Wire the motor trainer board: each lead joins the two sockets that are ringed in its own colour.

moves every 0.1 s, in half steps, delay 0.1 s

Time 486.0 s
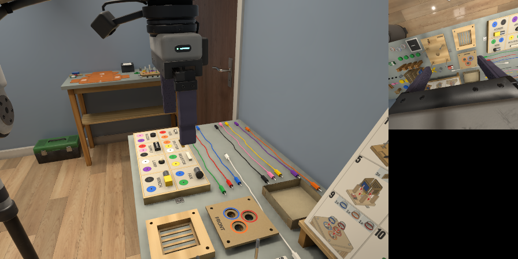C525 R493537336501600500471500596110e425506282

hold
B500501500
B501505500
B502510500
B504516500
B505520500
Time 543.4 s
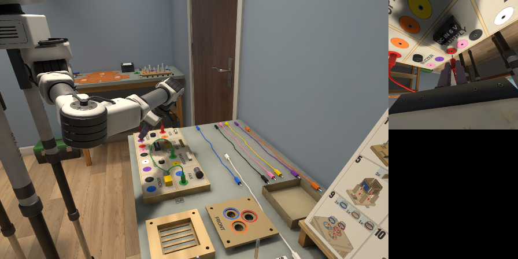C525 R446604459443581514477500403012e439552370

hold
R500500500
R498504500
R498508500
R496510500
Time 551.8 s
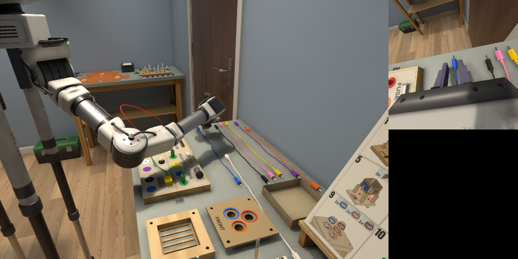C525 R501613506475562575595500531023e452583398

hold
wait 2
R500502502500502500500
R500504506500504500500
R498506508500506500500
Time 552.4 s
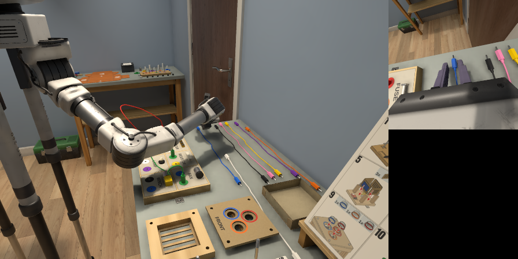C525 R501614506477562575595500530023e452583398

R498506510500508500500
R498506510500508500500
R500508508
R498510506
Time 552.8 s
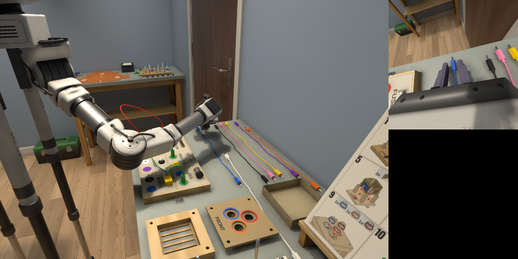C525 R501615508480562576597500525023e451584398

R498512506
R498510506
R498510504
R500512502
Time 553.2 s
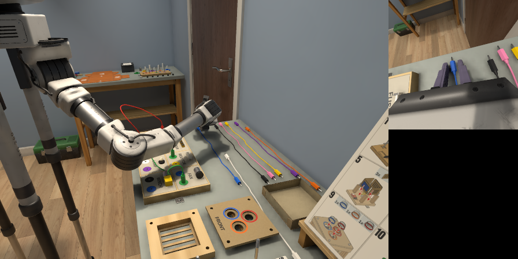C525 R501617509480562576597500526023e451585398

R500512500
R500512500
R500500500
hold
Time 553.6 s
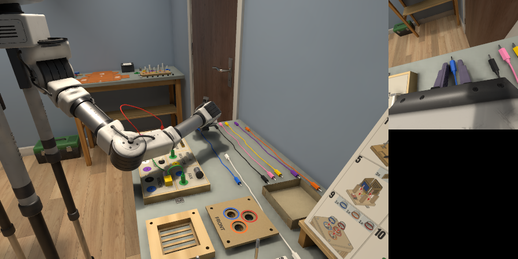C525 R501618509480561577597500526023e451586399

hold
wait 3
R500500500500500500477
hold
hold
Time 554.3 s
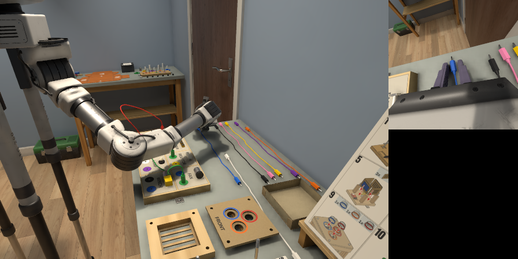C525 R501618509480562576597500526023e451585399

hold
hold
hold
R500488498
R500464494
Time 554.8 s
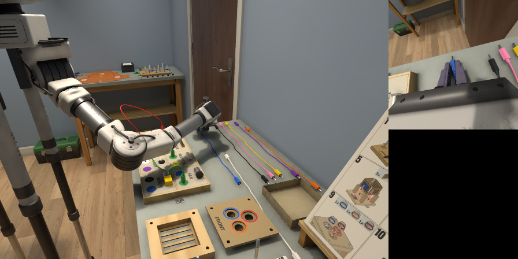C525 R501617509480562576597500526012e451585398

R499442488494506498500
R495432480484516497500
R493432472478524495500
R492438466474526495500
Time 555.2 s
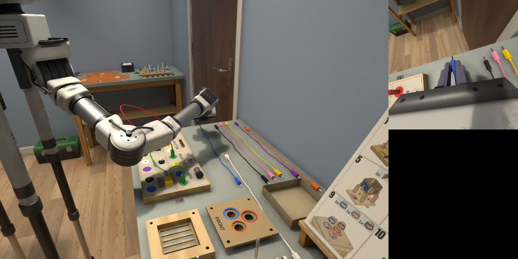C525 R500604505489569572599500516012e452575392

R490444460472528497500
R488448453472528499500
R485450443472528499500
R483450433470528501500
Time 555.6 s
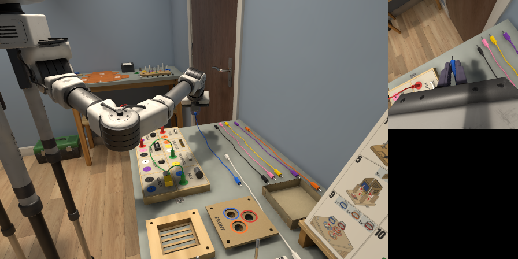C525 R497593496502582557600500496012e452558384

R479452425470528503500
R478456419472528505500
R476460411472528505500
R474462405472528507500
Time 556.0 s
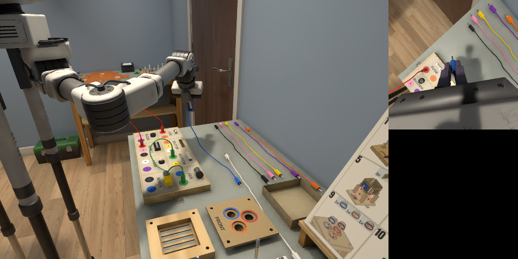C525 R492584479510592538597500476012e448542376

R469468399472528509500
R469472395472528511500
R469476393473526513500
R469480391473526513500
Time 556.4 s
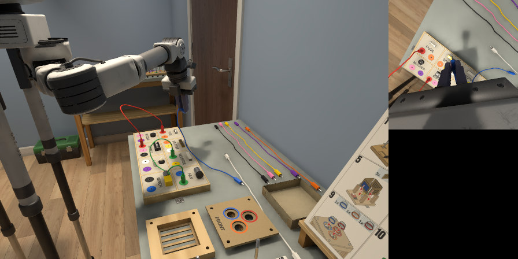C525 R485578458509598518590500457012e438530369

R467486391475528515500
R467492391475528515500e445468473
R469498391477528517500
R469502395477528519500
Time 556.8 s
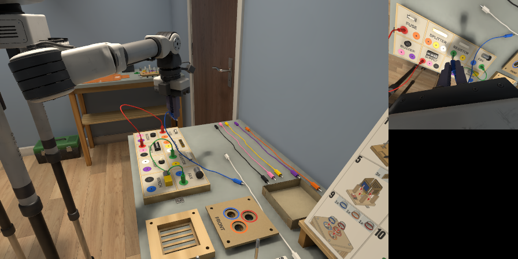C525 R478576435500600499580500440012e426522363

R469506399477528521500
R472512405479526521500
R474518411479526521500
R474524419479528521500
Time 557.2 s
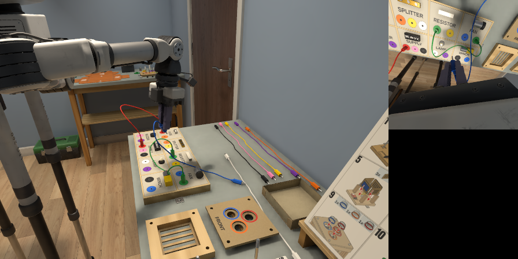C525 R473579416484598486566501425012e418518360

R477528427481528523500e492480502
R479534435483526525500e502470510
R483538443485526525500e513480511
R486542453485528525500
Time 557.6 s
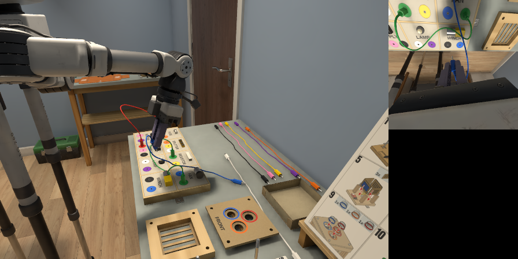C525 R468585402464591480550501413012e418514362

R488546461485528525500
R491548468487526525500e541508516
R493552476491522522500e541504518
R495556484495516514500
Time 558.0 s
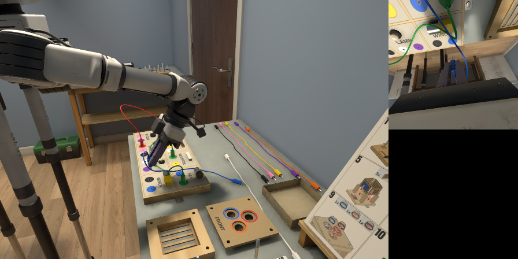C525 R466595394444581481533500405012e425516364

R496554492496508508500
R498542496
R500526498
R500514500
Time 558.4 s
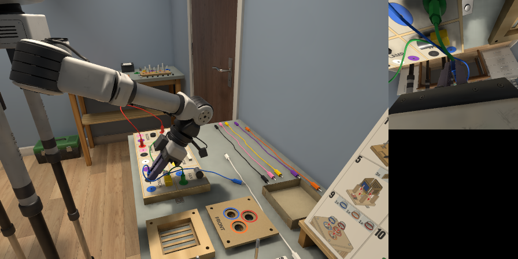C525 R466604393441578482529500404012e429521365

hold
hold
hold
R500504500
R500508500
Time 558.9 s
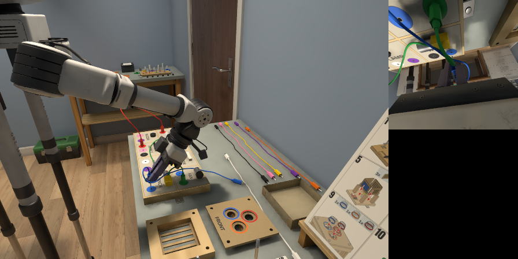C525 R466605393441579482529500404012e429522365

R500512500
R500512500
R500512500
R500512500
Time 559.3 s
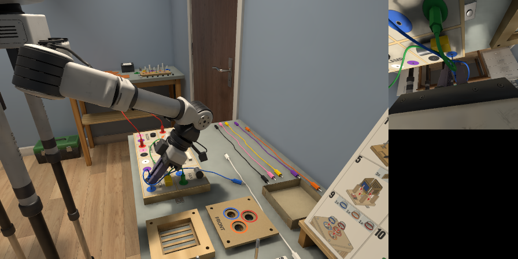C525 R466607393441579482529500404012e429523364

R500512502
R500512502
R498512500
R498514500
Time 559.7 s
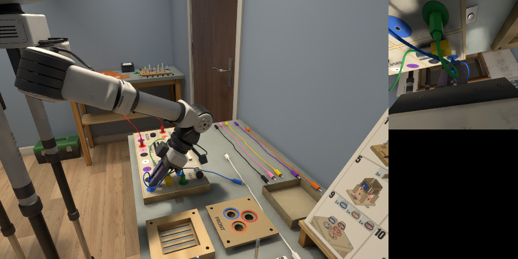C525 R466609393441579482529500404012e430524365

R498516500
R498518500
R498520500
R498518500
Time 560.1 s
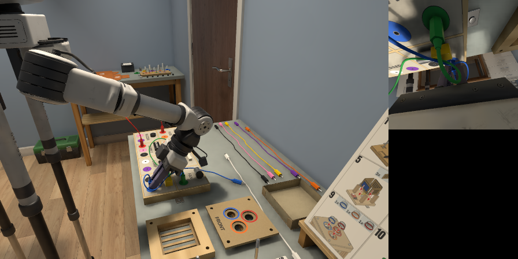C525 R466611393441578482529500404012e431526365

R498522502
R500502500500500500500
R500500500502500498500
hold
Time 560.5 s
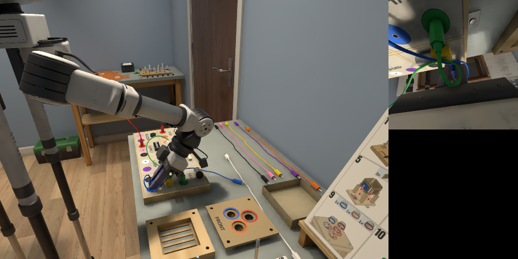C525 R466612393440578481529500404012e431526365

hold
hold
hold
R498500502
R498502502
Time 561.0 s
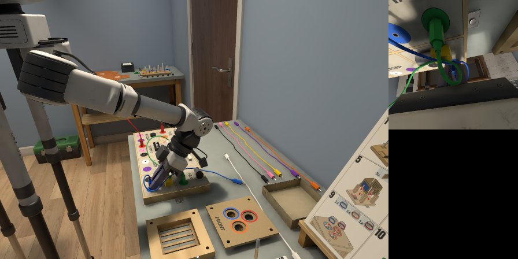C525 R466612393441578482529500404012e430525365

hold
hold
R500500500500500500500
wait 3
R500500500500500500516
hold
hold
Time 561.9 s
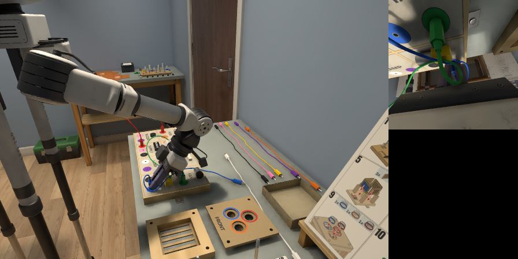C525 R466612393441579481529499404012e430525365

hold
hold
hold
R502492502
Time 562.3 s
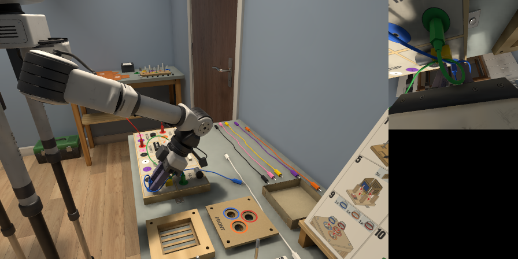C525 R466612393441579481529500404028e430525365

R506470504502502500500
R514446503502504496500
R520430505503510486500
R526424507505516476500
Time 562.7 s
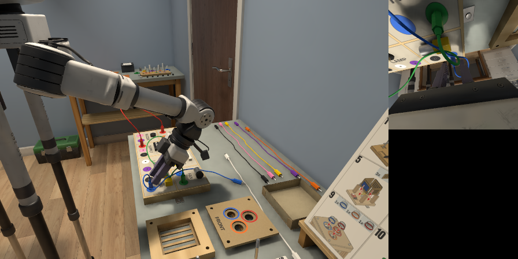C525 R468602394444581484526500404028e428519365

R530428507507520472500
R534436506507522470500
R538444508507522468500
R542450508504522466500
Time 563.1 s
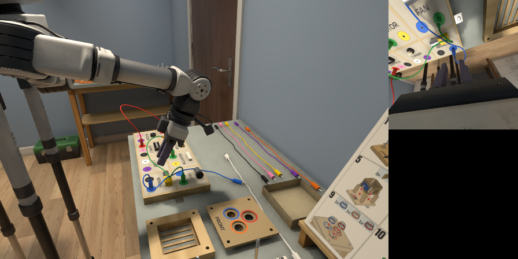C525 R475588396462592495512500401028e419511363

R547456510502522466500e467500487
R551464512501522468500e477520485
R557472511501522468500e488514491
R559478511498522466500e492502496
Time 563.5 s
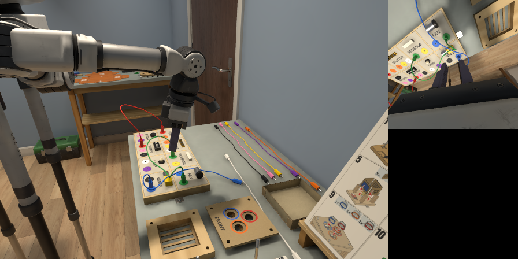C525 R486580398484599501496500400028e414512361

R561482513496522466500e496494500
R563490515496522466500e502492504
R565498515494520466500e508494506
R565506513492520466500e512496505
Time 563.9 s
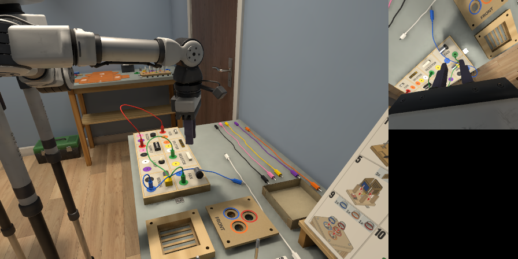C525 R499578401508600498480500402028e414511361

R563512515493522468500
R561518513491522468500
R559526513489522468500
R557530513488520466500e532528505
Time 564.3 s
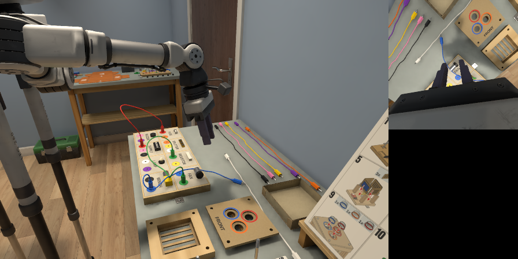C525 R511581403529595489465499406028e419510363

R553534514486522467500e534542500
R547540512487522469500e542540508
R541544510485522471500
R534548508483522471500
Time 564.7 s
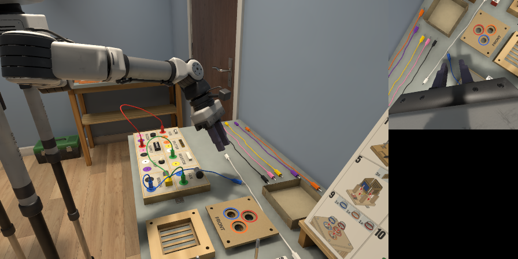C525 R521589406546585474451500413028e428518365

R528552509481522471500
R524554509481522471500e559536529
R518554507481522473500e562532537
R514556505481520475500
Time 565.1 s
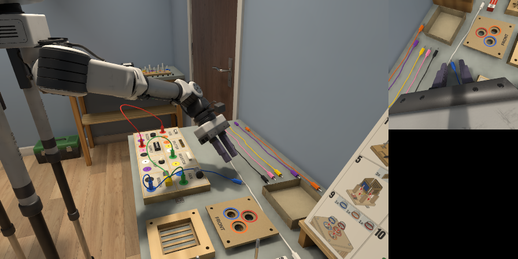C525 R526601407556570455438500422028e440525371

R508558504485514483500
R504554504492508490500
R502542500
R500528500
